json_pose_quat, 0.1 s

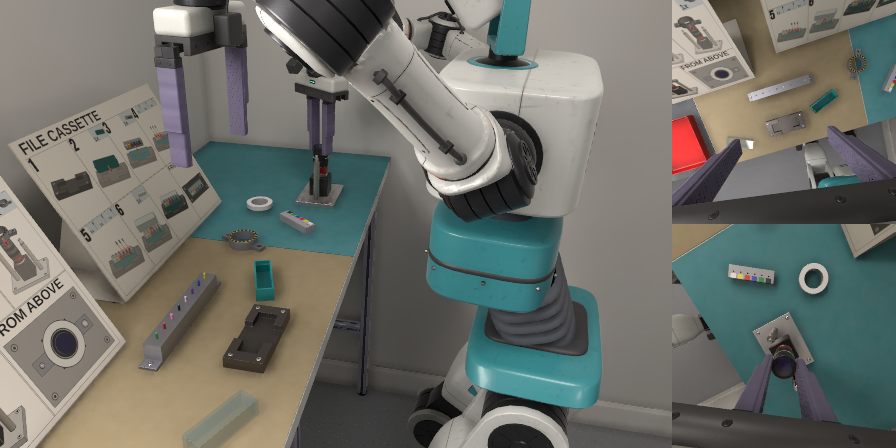R 464 -275 984, 0 0 -100, 89 -46 0, 34. L 398 267 1170, 0 0 -100, 0 -100 0, 128. Base. Camera 0 879 1404, 31 -84 -44, -94 -35 2
{"right": {"position": [0.464, -0.275, 0.984], "rotation": [0.001, 0.855, 0.518, -0.002], "gripper": 0.034}, "left": {"position": [0.398, 0.267, 1.170], "rotation": [0.000, 1.000, 0.001, 0.001], "gripper": 0.128}, "base": [0.000, 0.000, 0.000]}

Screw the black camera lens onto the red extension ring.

{"right": {"position": [0.465, -0.273, 0.981], "gripper": 0.049}, "left": {"position": [0.399, 0.267, 1.169], "rotation": [0.000, 1.000, 0.001, 0.000]}}
